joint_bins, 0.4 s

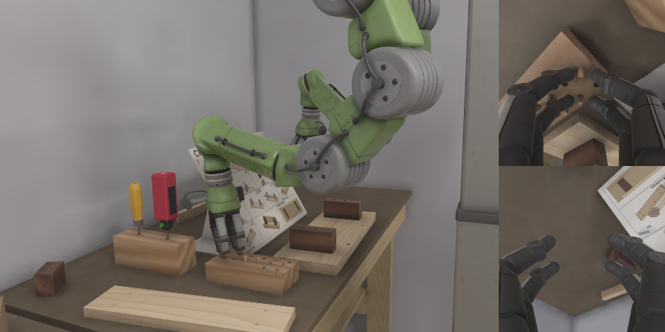R joints 40 -4 44 79 123 144 33, 421 -484 160, 11 -9 -99, 64 77 0, 58, tips 18 -37 147, 18 37 147, -18 37 147, -18 -37 146. L joints -17 -24 53 72 138 131 -74, 401 73 59, -7 -7 -99, 70 -71 0, 16, tips 18 16 147, 18 -16 147, -18 -16 147, -18 16 146. Torso joints 781. Base. Camera -112 932 420, 46 -87 -17, -89 -46 -4

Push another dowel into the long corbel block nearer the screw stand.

128 128 128 128 128 128 128 116 128 128 128 128 128 128 128 128 128 128 128 128 128 128 127 128 129 127 129 24 128 124 128 128 132 127 128 132 128 128 124 128 128 128 128 128
